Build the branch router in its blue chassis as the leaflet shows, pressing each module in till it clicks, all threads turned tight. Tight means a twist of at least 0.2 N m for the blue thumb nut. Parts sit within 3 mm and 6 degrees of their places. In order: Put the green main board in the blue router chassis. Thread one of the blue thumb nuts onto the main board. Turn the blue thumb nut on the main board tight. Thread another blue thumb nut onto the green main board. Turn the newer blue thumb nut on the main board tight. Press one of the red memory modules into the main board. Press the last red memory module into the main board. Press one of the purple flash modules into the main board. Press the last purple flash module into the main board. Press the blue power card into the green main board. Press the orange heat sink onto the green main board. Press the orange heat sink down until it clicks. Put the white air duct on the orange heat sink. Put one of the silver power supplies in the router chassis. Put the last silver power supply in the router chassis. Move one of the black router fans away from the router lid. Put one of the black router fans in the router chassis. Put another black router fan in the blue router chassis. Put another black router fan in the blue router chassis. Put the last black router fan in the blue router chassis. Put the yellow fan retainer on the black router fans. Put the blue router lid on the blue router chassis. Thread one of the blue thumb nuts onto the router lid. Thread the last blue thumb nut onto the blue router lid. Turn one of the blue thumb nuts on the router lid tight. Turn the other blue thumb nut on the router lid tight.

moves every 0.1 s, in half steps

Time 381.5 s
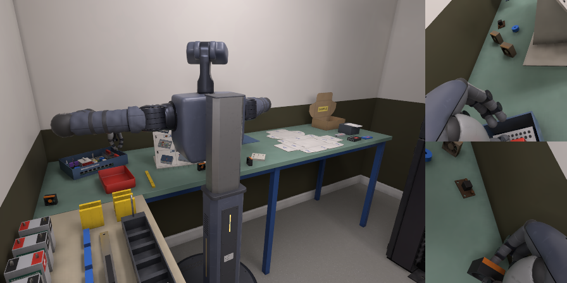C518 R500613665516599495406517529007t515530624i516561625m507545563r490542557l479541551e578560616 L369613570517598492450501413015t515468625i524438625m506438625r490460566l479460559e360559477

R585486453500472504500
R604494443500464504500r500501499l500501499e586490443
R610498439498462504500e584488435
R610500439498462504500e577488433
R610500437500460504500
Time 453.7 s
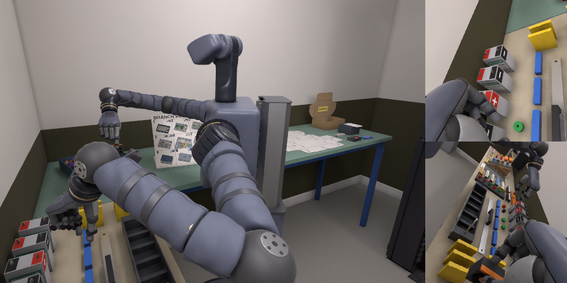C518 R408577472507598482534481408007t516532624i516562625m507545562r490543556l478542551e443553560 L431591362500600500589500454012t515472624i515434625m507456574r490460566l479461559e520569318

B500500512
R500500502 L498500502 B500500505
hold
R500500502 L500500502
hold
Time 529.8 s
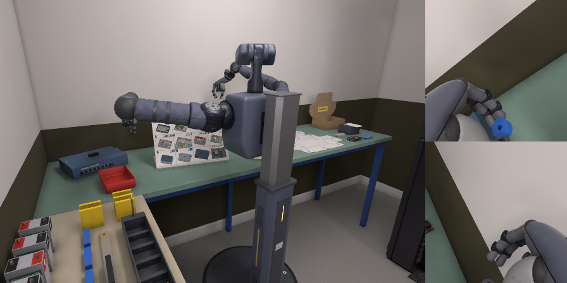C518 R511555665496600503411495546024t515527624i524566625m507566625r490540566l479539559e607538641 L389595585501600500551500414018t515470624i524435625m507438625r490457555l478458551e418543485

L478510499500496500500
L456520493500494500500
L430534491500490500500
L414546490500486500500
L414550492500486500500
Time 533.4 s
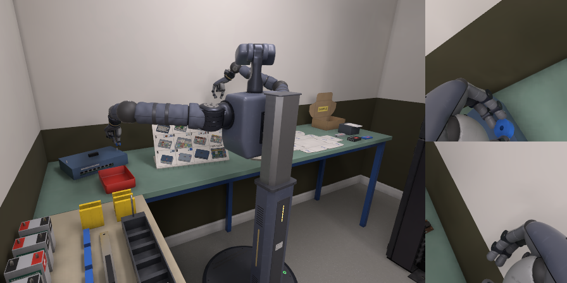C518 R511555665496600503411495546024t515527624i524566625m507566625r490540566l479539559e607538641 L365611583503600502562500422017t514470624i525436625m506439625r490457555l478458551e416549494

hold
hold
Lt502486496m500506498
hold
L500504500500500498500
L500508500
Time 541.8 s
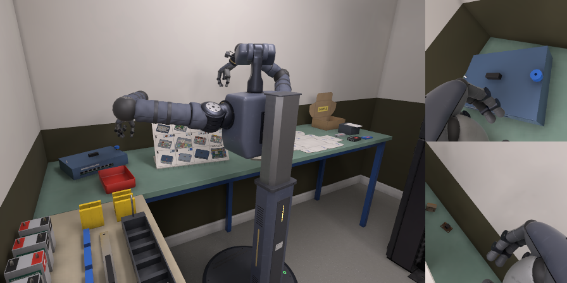C518 R518532629500600499424500565024t515527624i524566625m507566625r490540566l479539559e606520635 L388593559505600501600495499030t515476624i524430625m506430625r490460566l479461559e420543477

B500500513
B500500527
R496500498 L498502496 B500500539
L496502494 B500500550
B500500559
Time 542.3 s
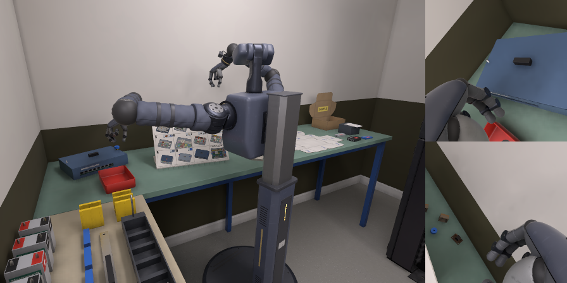C518 R503532623500600499416500555024t515527624i524566625m507566625r490540566l479539559e593520640 L384593537504600501599495512030t515476624i524430625m506430625r490460566l479461559e425543463

B500500567
L502498498 B500500572
R500498498 B500500576
L500500498500498500500 B500500578
L500500498 B500500578
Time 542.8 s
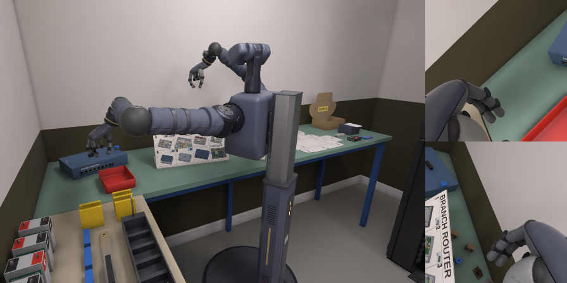C518 R475532605500600499405500530024t515527624i524566625m507566625r490540566l479539559e558520645 L385593488504600503592495539030t515476624i524430625m506430625r490460566l479461559e444543429

R500500500 B500500575
B500500571
B500500564
B500500556
R502500502 L500500502 B500500546
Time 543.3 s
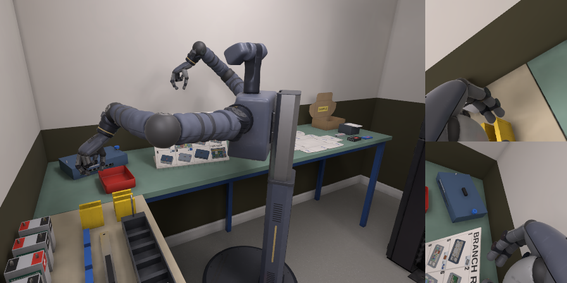C518 R456532583500600500400500506024t515527624i524566625m507566625r490540566l479539559e525520642 L396593448503600504580495560030t515476624i524430625m506430625r490460566l479461559e469543404

B500500535
L500498504 B500500523
R502500504 L500498504500502500500 B500500511
L500498506 B507500502
R502500504 L500500504 B521500499
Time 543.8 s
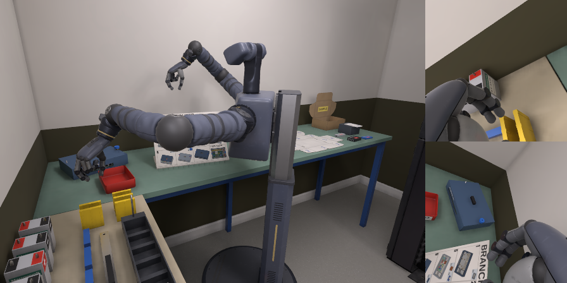C518 R452532578500600500400500500024t515527624i524566625m507566625r490540566l479539559e515520639 L399592440502600504577495564030t515476624i524430625m506430625r490460566l479461559e477543398

B536500499
B548500499
B553500499
B552500499
B544500499
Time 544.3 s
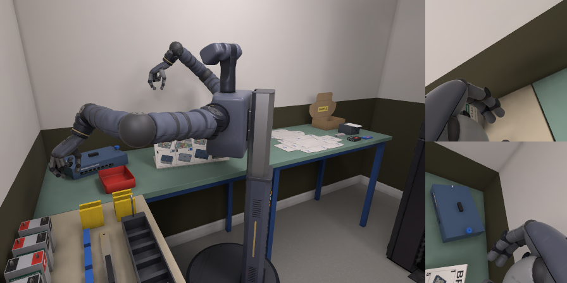C518 R425533585501600499400501500024t515527624i524566625m507566625r490540566l479539559e492520646 L372594448503600504577495564030t515476624i524430625m506430625r490460566l479461559e453543405

B531500499
B514500499
B502500493
B498500480
B499500464
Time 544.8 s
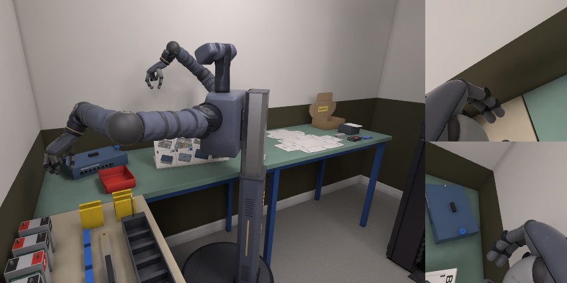C518 R424532590500600500400500504024t515527624i524566625m507566625r490540566l479539559e487520649 L366593454503600504579495561030t515476624i524430625m506430625r490460566l479461559e442543409

R500502506500502500500 L498500506 B500500449
L493502510 B500500438
R500502506 B500500431
B500500428
L504496498 B500500429
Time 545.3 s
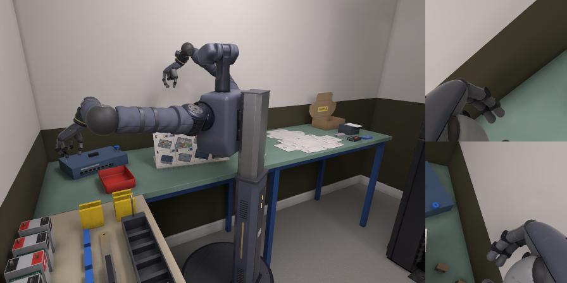C518 R443532613500600499404500529024t515527624i524566625m507566625r490540566l479539559e517520654 L353593496504600503592495540030t515476624i524430625m506430625r490460566l479461559e418543431

B500500433
B500500441
B500500452
B500500466
R498498496 L500500494 B500500482
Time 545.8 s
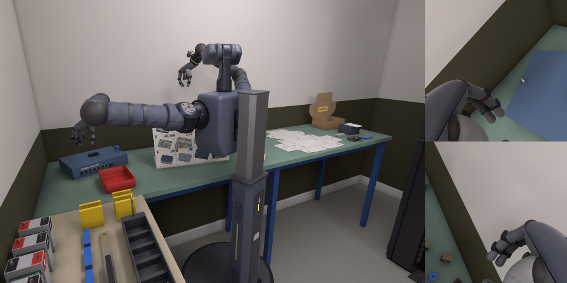C518 R460532626500600499411500546024t515527624i524566625m507566625r490540566l479539559e543520653 L351593527504600502597495523030t515476624i524430625m506430625r490460566l479461559e401543454

L500500494
L498502494
hold
hold
L502498502
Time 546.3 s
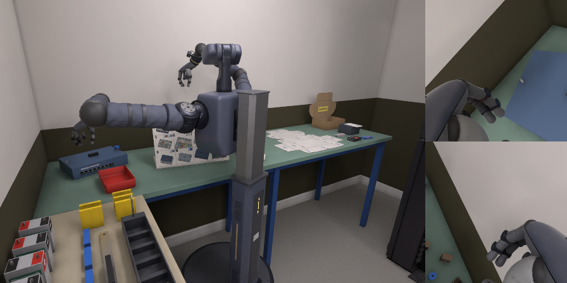C518 R460532626500600499411500546024t515527624i524566625m507566625r490540566l479539559e544520653 L351593527504600502597495522030t515476624i524430625m506430625r490460566l479461559e401543455

hold
hold
hold
R496526500500486500500t500493500i500507500m500507500
R492556499500470500500
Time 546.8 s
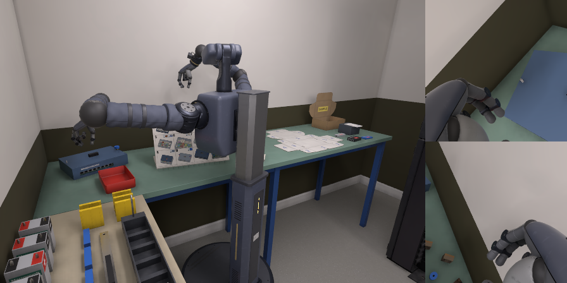C518 R459536626500600500408500540030t515524624i524569625m507569625r490540566l479539559e544521653 L351593527504600502597495523030t515476624i524430625m506430625r490460566l479461559e401543455

R486590501500454500500
R482612501500442500500t500498500
R482626499498436500500e521586523
R482626499498434502500e519582517
R480626499500434502500e509578513
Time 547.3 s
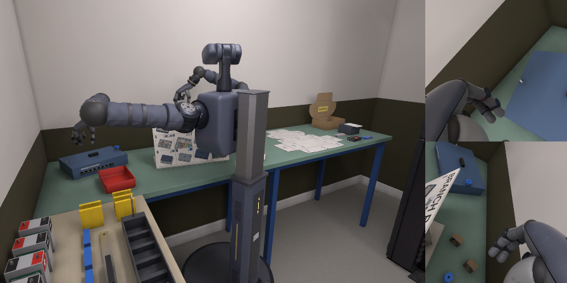C518 R455567626500600499401500485037t515521624i524573625m507573625r490540566l479539559e548541659 L351593527504600502597495523030t515476624i524430625m506430625r490460566l479461559e401543455

R480626499500434502500e495576508
R480628499500432500500e484572505
R480626499500432500500e474566500
R480626499500434502500
R480624499502434502500
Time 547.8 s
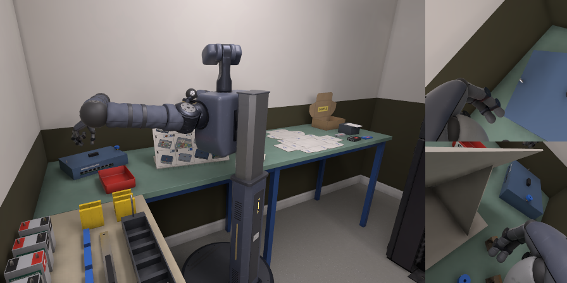C518 R449601625500600499428500431037t515521624i524573625m507573625r490540566l479539559e543560660 L351593527504600502597495523030t515476624i524430625m506430625r490460566l479461559e401543455

R482616499502438502500
R484600499500446500500
R488574499500460500500
R492550499502472502500
R498524500502486502500
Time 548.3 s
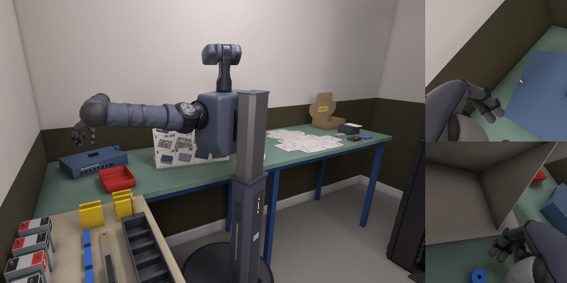C518 R446622625500600500460500409037t515521624i524573625m507573625r490540566l479539559e531574656 L351593527504600502597495523030t515476624i524430625m506430625r490460566l479461559e401543455

hold
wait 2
R500500500
hold
R500500502
R500500502
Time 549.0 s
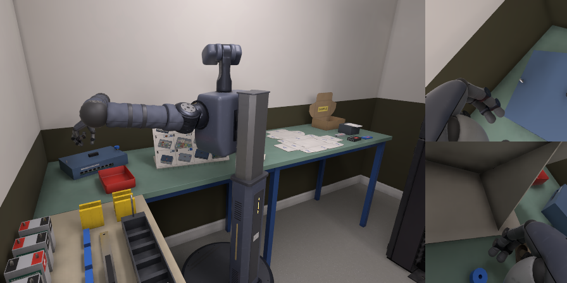C518 R446622625500600500460500408037t515521624i524573625m507573625r490540566l479539559e531574656 L351593527504600502597495523030t515476624i524430625m506430625r490460566l479461559e401543455

hold
hold
R498524500500498500500e494502498
R496544502
R496548502
R498540500
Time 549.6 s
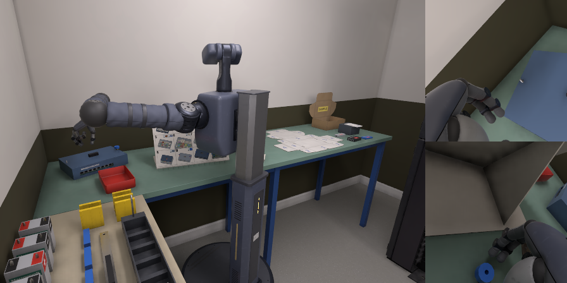C518 R445629625500600500461500408037t515521624i524573625m507573625r490540566l479539559e530576655 L351593527504600502597495523030t515476624i524430625m506430625r490460566l479461559e401543455

R500522500
hold
R500500500
hold
Rt500505500i500496500m500495500
Rt500506500i500495500
